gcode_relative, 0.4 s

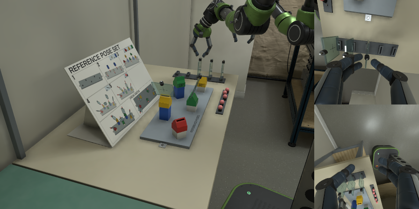R 397 -414 181, -4 10 -99, -99 -10 3, 54, tips 0 -36 145, 12 35 146, -12 35 146. L 533 -187 139, -1 -1 -100, 96 28 -1, 18, tips 0 18 145, 12 -17 146, -12 -17 147. Base. Camera -48 1041 550, 51 -72 -47, -82 -57 0

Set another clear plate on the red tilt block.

T1 G91 G1 X-0.1 Y0.4 Z0.2 A0.0 B0.0 C0.0 S54.6
T2 G91 G1 X-0.6 Y-0.2 Z-1.3 A0.1 B-0.2 C-0.5 S18.4
